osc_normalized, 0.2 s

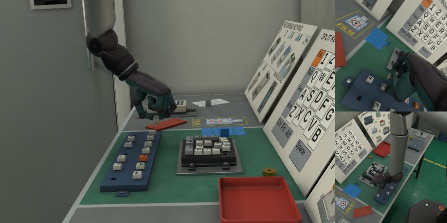R 508 45 61, 1 -1 -100, 96 -29 2, 4, tips 18 33 106, 18 60 108, 7 44 64, -10 41 57, -22 41 52. Base. Camera 315 -970 341, 21 95 -24, 97 -23 -5

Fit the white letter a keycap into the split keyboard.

[0.226, -0.259, 0.000, 0.000, 0.000, 0.000, 1.00, 0.000, 0.000, 0.000, 0.000, 0.000, 0.000, 0.000, 0.006, -0.005, 0.000, 0.000, 0.000, 0.000, 0.000, 0.000, 0.000, 0.000, 0.000]
